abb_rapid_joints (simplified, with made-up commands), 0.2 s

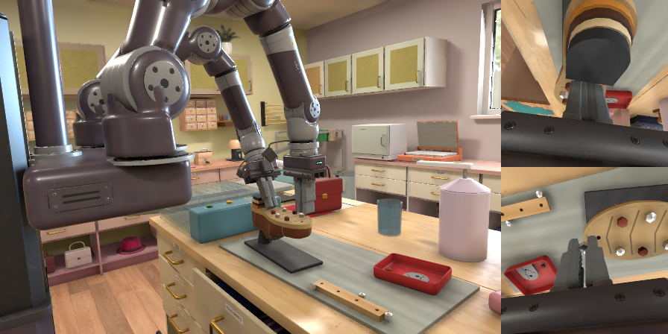R joints -10 21 43 88 -1 27 10, 428 -124 969, 1 -1 -100, -2 100 -1, 10. L joints -6 41 27 91 59 36 -142, 443 33 945, -4 -50 -86, 100 -8 0, 2. Torso joints 809. Base. Camera -96 -712 1178, 53 83 -14, 84 -54 -5
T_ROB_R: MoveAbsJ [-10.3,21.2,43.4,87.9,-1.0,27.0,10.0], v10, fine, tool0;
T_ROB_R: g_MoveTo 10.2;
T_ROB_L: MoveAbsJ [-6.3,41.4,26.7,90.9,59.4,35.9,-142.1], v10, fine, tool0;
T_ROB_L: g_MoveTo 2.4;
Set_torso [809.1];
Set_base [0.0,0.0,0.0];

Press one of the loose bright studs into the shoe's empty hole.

T_ROB_R: MoveAbsJ [-12.9,23.1,42.7,86.0,-0.8,27.8,17.1], v100, fine, tool0;
T_ROB_R: g_MoveTo 0.2;
T_ROB_L: MoveAbsJ [-6.5,41.7,26.8,90.7,59.5,35.5,-142.1], v10, fine, tool0;
T_ROB_L: g_MoveTo 6.2;
